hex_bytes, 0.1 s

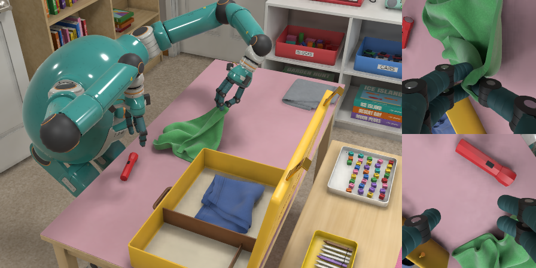R -203 829 1174, 0 100 -1, -42 1 91, 56, tips 0 -37 145, 12 36 146, -12 36 146. L 60 834 1350, -53 81 -26, 72 59 36, 0, tips 0 7 146, 12 -4 147, -12 -5 147. Base. Camera 978, -1 58 82, 100 1 0

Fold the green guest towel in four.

8008008008008008008DF800800800800800800800800800800800800800800800FFF800800800800800800800800800800800800
